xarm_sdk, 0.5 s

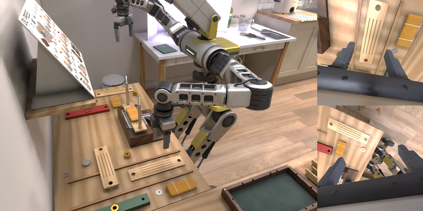R 360 -350 1123, 0 0 -100, -79 -61 0, 110. L 398 361 947, 0 0 -100, 0 100 0, 63. Base. Camera 650 957 1539, -30 -77 -56, -94 35 2
right.set_servo_cartesian([359.5, -350.0, 1123.1, 179.8, -0.1, -52.4])
right.set_gripper_position(850)
left.set_servo_cartesian([398.1, 360.9, 947.2, -179.9, 0.0, 180.0])
left.set_gripper_position(484)
base.move(0.0, 0.0, 0.0)

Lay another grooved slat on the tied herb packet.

right.set_servo_cartesian([359.6, -350.0, 1082.2, 179.8, -0.1, -52.5])
left.set_servo_cartesian([398.1, 361.0, 906.1, -179.9, 0.0, 180.0])
